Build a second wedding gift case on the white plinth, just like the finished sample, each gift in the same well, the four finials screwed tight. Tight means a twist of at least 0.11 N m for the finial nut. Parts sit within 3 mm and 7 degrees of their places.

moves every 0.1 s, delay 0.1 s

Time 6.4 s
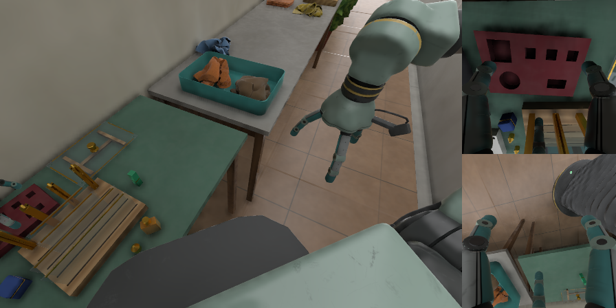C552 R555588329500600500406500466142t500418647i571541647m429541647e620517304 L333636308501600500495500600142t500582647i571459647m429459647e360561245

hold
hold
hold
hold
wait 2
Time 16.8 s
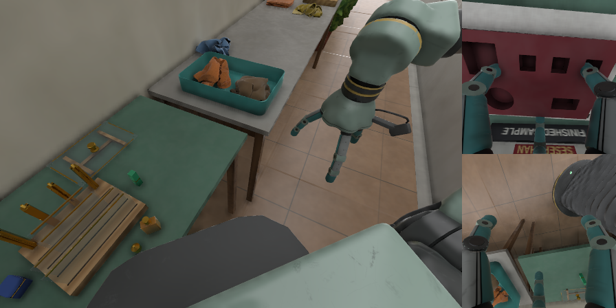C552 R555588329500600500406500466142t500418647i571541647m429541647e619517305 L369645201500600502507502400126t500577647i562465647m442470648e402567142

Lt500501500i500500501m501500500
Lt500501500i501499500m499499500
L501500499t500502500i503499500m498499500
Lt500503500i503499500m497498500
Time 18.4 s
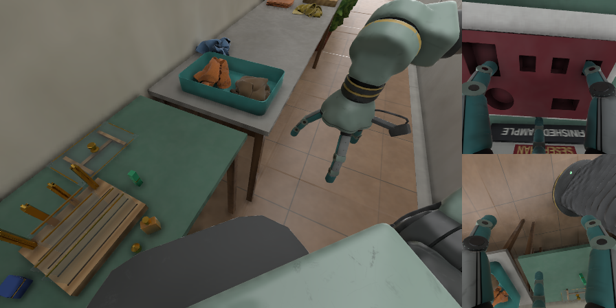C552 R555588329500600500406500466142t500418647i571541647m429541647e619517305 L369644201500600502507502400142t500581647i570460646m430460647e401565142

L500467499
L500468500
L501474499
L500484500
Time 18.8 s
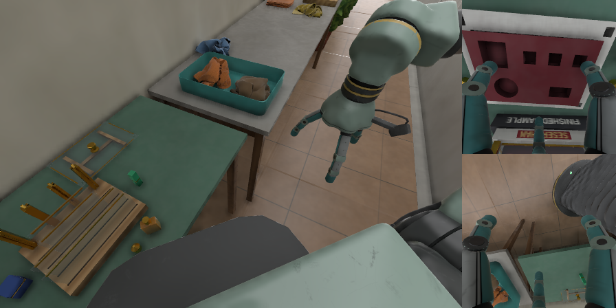C552 R555588329500600500406500466142t500418647i571541647m429541647e619517305 L369635201500600502507502400142t500581647i570460646m430460647e402560141

hold
hold
hold
hold
hold
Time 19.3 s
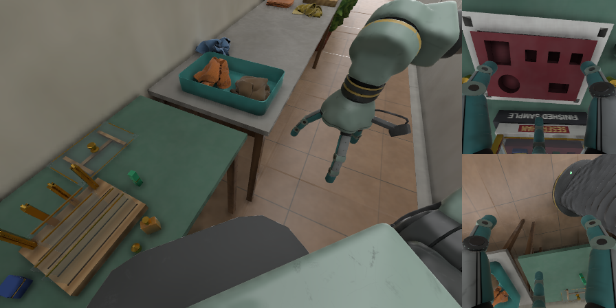C552 R555588329500600500406500466142t500418647i571541647m429541647e619517305 L369633201500600502507502400142t500581647i570460646m430460647e402558141

B501498506
B502494517
B504490529
L502498500 B505486540
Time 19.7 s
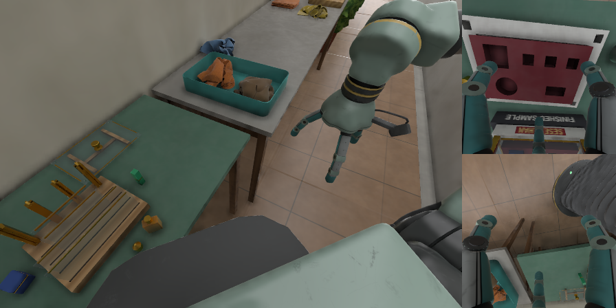C552 R554588330500600500406500465142t500418647i571541647m429541647e620517305 L370633200500600502508502400142t500581647i570460646m430460647e402558141

B507482551
B508478561
B510476569
B511475574
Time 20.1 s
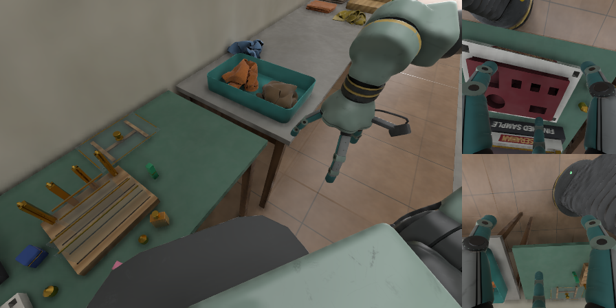C552 R554588329500600500407500464142t500418647i571541647m429541647e620517303 L370633198500600502509502400142t500581647i570460646m430460647e401558140

B512473578
B512472580
B512472581
B511473579
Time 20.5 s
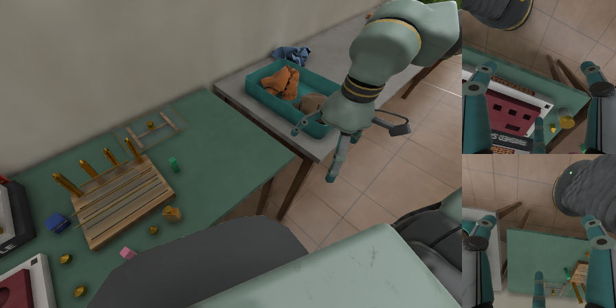C552 R553590329500600500407500463142t500418647i571541647m429541647e619519303 L371635196500600502510502401142t500581647i570460646m430460647e402560138

B511475575
B510477569
B509479562
B507482553
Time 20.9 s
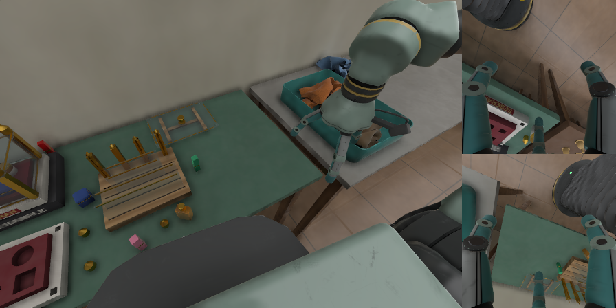C551 R554587325500600500407500465142t500418647i571541647m429541647e620516298 L370631195500600502508502400142t500581647i570460646m430460647e400557136

B505485542
B504489530
B503493518
hold
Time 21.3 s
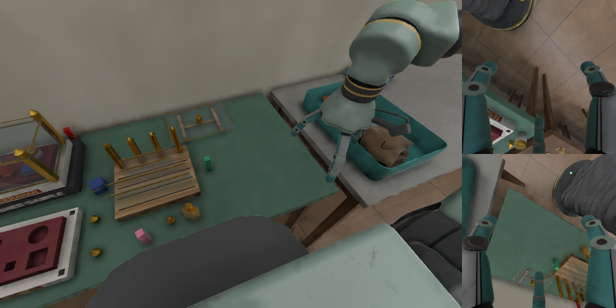C552 R553590325500600500407500464142t500418647i571541647m429541647e618519301 L368634196500600502509502400142t500581647i570460646m430460647e401560136

hold
hold
hold
hold
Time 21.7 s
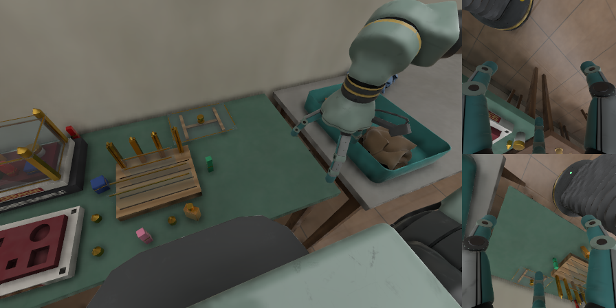C552 R553590325500600500406500465142t500418647i571541647m429541647e618519301 L368635196500600502508502400142t500581647i570460646m430460647e401560136

hold
hold
L495499503500501500500t500499500i498501501m501501500
L488499509500503500500t500491500i490505501m508505500
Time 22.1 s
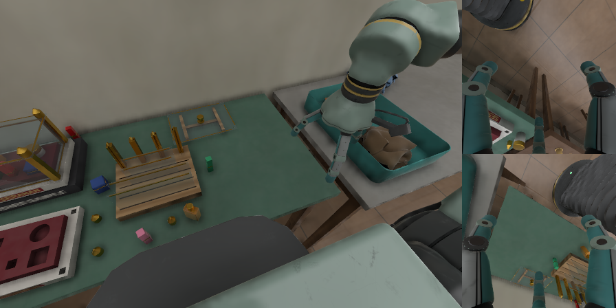C552 R553590325500600500406500465142t500418647i571541647m429541647e618519301 L368635196500600502508502400142t500581647i570460646m430460647e401560136

L475500520500506500500t500489500i489506501m510506500
L463501532500509500500t500490499i490505499m509505499
L450502543500512500500t500492499i492505499m509505499
L442502551500513500500t500494499i491505499m509505499e441500551
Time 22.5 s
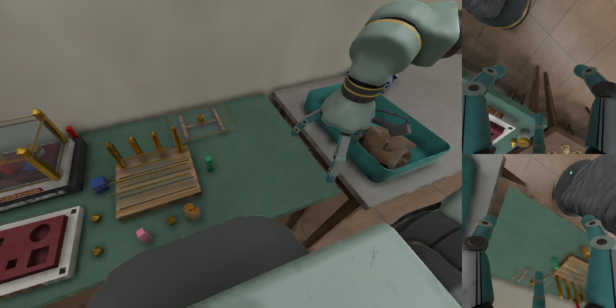C552 R553590325500600500406500465142t500418647i571541647m429541647e618519301 L360635203500600501501501400121t500570647i559466647m441466647e394560140

L436502555499514501500t500494500i490506500m511506500e441498558
L435501557499515501500t500494500i489506500m511506500e444498564
L435501557499516501500t500493500i489506500m511506500
L435501557500516501500t500492500i490506500m510506500
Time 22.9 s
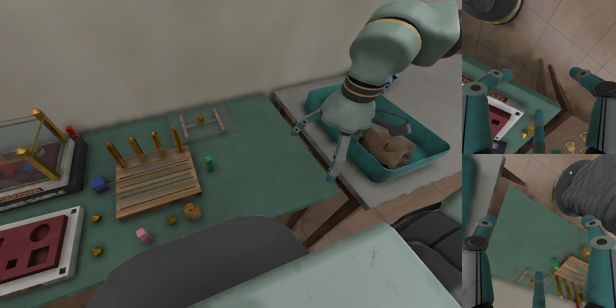C552 R553590325500600500406500465142t500418647i571541647m429541647e618519301 L341636219501600500486501401098t500562647i547473647m453473646e376560157

L434502557500516501500t500491500i496503500m505503500
L435501557500515501500t500491500i496502500m504502500
L439501554500514501500t500491500i498501500
L445501548500512501500t500501500
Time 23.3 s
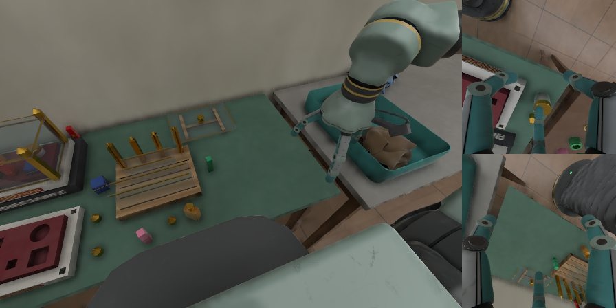C552 R553590325500600500406500465142t500418647i571541647m429541647e618519301 L320637237501600500469500405080t500551646i540477647m460477646e361556181

L458500537500510502500t500497500i491505499m508505499
L470500525500507502500t500497500i499500500m501501500
L483499514t500493499i494504499m506504499
Lt500496500i503498501m497498501
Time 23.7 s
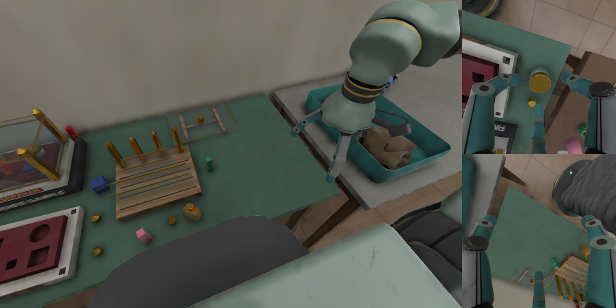C552 R554590325500600500406500465142t500418647i571541647m429541647e619519301 L307637248500600499459500409071t500547647i536479646m464479646e355553203

hold
hold
Li502499500
hold
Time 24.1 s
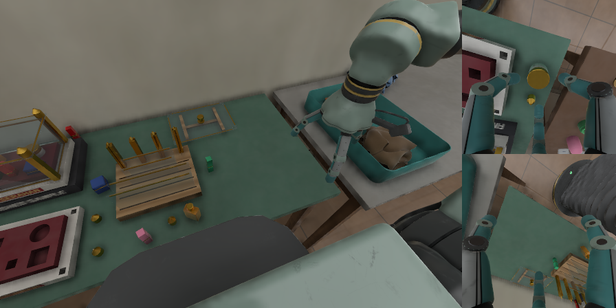C552 R554590325500600500406500465142t500418647i571541647m429541647e618519301 L305637250500600500459500409073t500544646i538478647m462478647e355553206

hold
hold
L501499498
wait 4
L501505499
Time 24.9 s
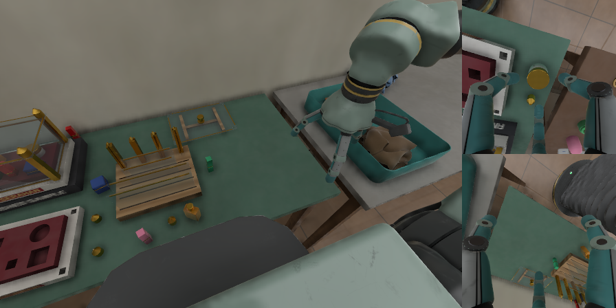C552 R554590325500600500406500465142t500418647i571541647m429541647e618519301 L305637249500600500459500409073t500544646i538478647m462478647e355553206

L502512498500501500500
L502521499
L502527498
L501526499501501500500
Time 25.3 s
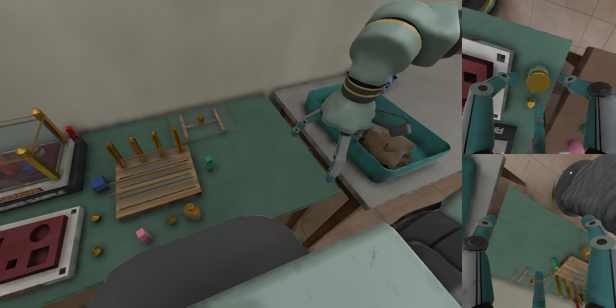C552 R554590325500600500406500465142t500418647i571541647m429541647e618519301 L306641249500600500458500409073t500544646i538478647m462478647e355554207

L501521499
hold
hold
L501501499500500500500
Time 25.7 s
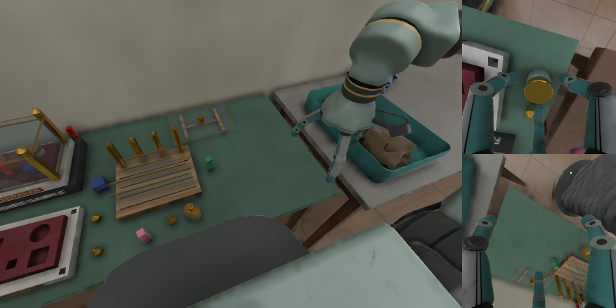C552 R554590325500600500406500465142t500418647i571541647m429541647e618519301 L306648249500600500457500410073t500544646i538478647m462478647e355557209

Lt500496500i496502500m504502500
Lt500488500i490506500m510506500
Lt500488500i489506500m511506500
Lt500488500i489506500m511506500
Lt500498500i497502499m503502499
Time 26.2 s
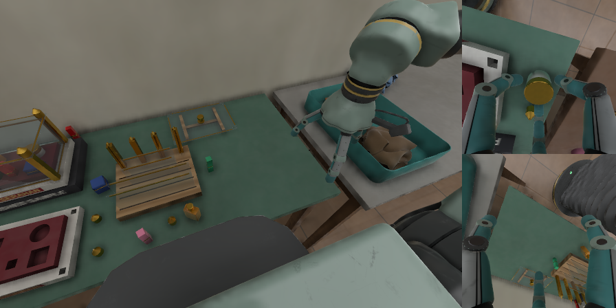C552 R554590325500600500406500465142t500418647i571541647m429541647e618519301 L306648249500600500457500410056t500535647i531482647m469482647e355557210

Lt500493498i491505497m509505497
Lt500499499i498501499m502502499
Lt500493498i491505497m509506497
Lt500488496i485509494m516509494
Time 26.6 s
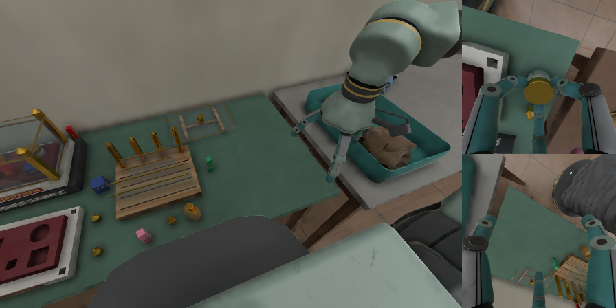C552 R554590325500600500406500465142t500418647i571541647m429541647e618519301 L306648249500600500457500410044t500530646i526485646m474485646e355557210

Lt500484495i481511492m520511492
L500498499
L500492499
L500485500i481510492
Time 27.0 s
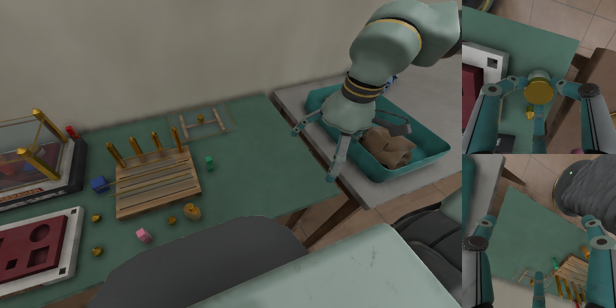C552 R554590325500600500406500465142t500418647i571541647m429541647e618519301 L306648249500600500457500410042t500529646i525486646m475485646e355557210

L501479500
L501477500
L501481499
hold
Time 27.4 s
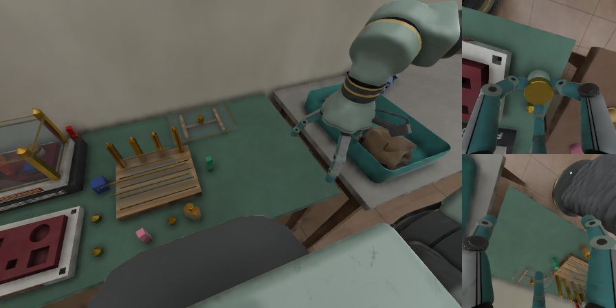C552 R554590325500600500406500465142t500418647i571541647m429541647e619519301 L306643249500600500457500410042t500528646i525486646m475485646e355555208

hold
hold
hold
L506494503
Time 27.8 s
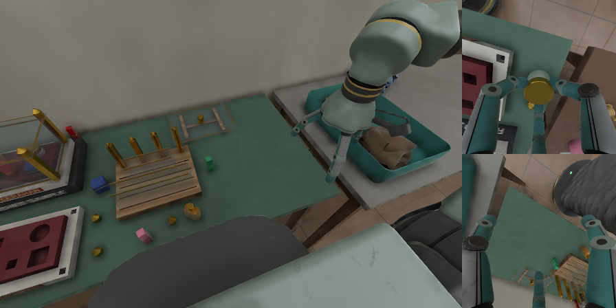C552 R554590325500600500406500465142t500418647i571541647m429541647e618519301 L306641249500600500457500410042t500528646i525486646m475485646e355554206

L514490508
L528481520500501500500
Re500500500 L543475531e501488492
L557474542
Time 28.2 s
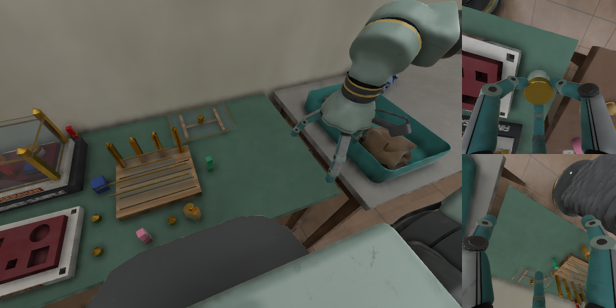C552 R554590325500600500406500465142t500418647i571541647m429541647e619519301 L311637253500600500457500410042t500528646i525486646m475485646e355553205

L567479549500501500500
L573486553
L576492556499502500500
L577496556
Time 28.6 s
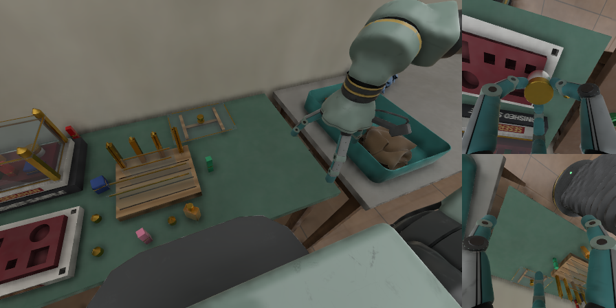C552 R553590325500600500406500465142t500418647i571541647m429541647e618519301 L330631268500600500456500410042t500528646i525486646m475485646e355550205

L576498555e500491548
L569498550500501499500
L558500542
L541505529
